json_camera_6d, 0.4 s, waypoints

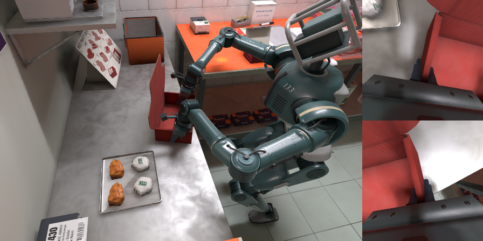R -11 -101 1173, -36 63 69, 11 -71 70, 9. L -37 83 991, -34 64 69, 11 -70 71, 9. Base. Camera 1588, 3 -70 -71
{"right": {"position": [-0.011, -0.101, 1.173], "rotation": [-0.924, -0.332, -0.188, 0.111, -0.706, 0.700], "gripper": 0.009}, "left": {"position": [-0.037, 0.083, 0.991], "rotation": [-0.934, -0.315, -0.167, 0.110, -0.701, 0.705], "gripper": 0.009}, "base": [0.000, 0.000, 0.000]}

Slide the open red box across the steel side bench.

{"right": {"position": [-0.012, -0.101, 1.175], "rotation": [-0.925, -0.330, -0.189, 0.111, -0.710, 0.696], "gripper": 0.000}, "left": {"position": [-0.038, 0.083, 0.992], "rotation": [-0.935, -0.314, -0.166, 0.109, -0.698, 0.708], "gripper": 0.000}, "base": [0.097, -0.002, -0.031]}
